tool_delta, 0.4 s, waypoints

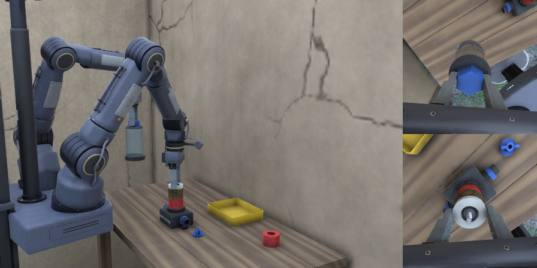R -95 440 1478, 0 100 0, -15 0 -99, 50. L -267 248 1678, 0 100 0, -8 0 -100, 37. Base. Camera 589, 0 18 98, 100 1 0

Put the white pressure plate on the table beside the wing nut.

R501504470500500500490 L500500500500500500490 B500500500
